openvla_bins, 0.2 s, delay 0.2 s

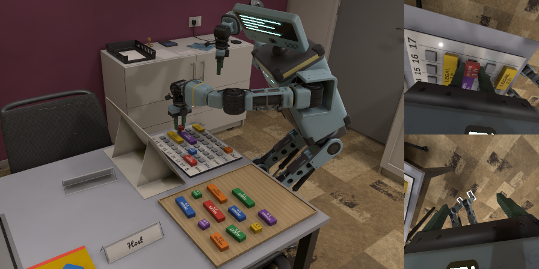R 101 -370 2097, -3 87 49, 16 -48 86, 110. L -112 -40 1862, -3 87 50, 82 -26 51, 30. Base. Camera 945, 4 -87 -50

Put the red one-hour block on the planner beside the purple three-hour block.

128 128 128 128 128 128 255 128 133 131 128 128 128 46 128 128 128
